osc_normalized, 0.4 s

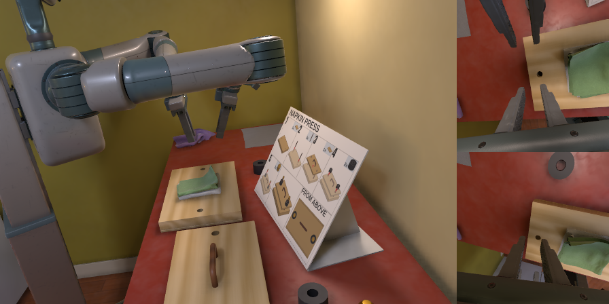R 529 -57 171, -21 32 -92, -51 -84 -18, 31. L 439 -4 171, 19 9 -98, -51 -84 -18, 31. Base. Camera -68 -1121 565, 47 81 -36, 83 -54 -14

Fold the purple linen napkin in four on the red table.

[0.030, -0.004, 0.022, -0.041, -0.011, 0.070, 0.43, 0.030, 0.130, 0.029, -0.038, 0.008, 0.055, 0.52, 0.000, 0.000, 0.000]
